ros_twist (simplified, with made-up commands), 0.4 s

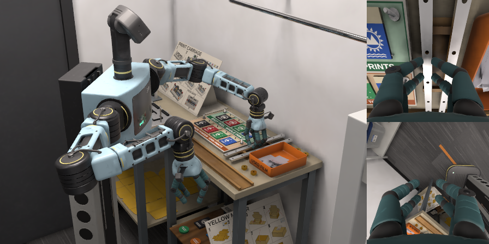R 364 -298 191, 17 0 -98, -98 0 -17, 30, tips 19 -23 131, 19 23 131, -19 23 131, -19 -23 131. L 482 388 14, 0 0 -100, 70 -71 0, 12, tips 19 13 130, 19 -15 131, -19 -14 131, -19 14 130. Base. Camera 636 -1456 1018, -22 87 -44, 97 24 -2

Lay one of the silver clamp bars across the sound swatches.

right_twist: {linear: {x: 0.000, y: 0.001, z: 0.000}, angular: {x: 0.00, y: 0.00, z: 0.00}}
right_gripper: {position: 0.030}
right_thumb: {thumb_x: 0.000, thumb_y: 0.000, thumb_z: 0.000}
right_index: {index_x: 0.000, index_y: 0.000, index_z: 0.000}
right_middle: {middle_x: 0.000, middle_y: 0.000, middle_z: 0.000}
right_ring: {ring_x: 0.000, ring_y: 0.000, ring_z: 0.000}
left_twist: {linear: {x: -0.018, y: 0.012, z: 0.098}, angular: {x: 0.00, y: 0.00, z: 0.11}}
left_gripper: {position: 0.000}
left_thumb: {thumb_x: 0.000, thumb_y: 0.000, thumb_z: 0.000}
left_index: {index_x: 0.000, index_y: 0.000, index_z: 0.000}
left_middle: {middle_x: 0.000, middle_y: 0.000, middle_z: 0.000}
left_ring: {ring_x: 0.000, ring_y: 0.000, ring_z: 0.000}
cmd_vel: {linear: {x: 0.000, y: 0.000}, angular: {z: 0.000}}
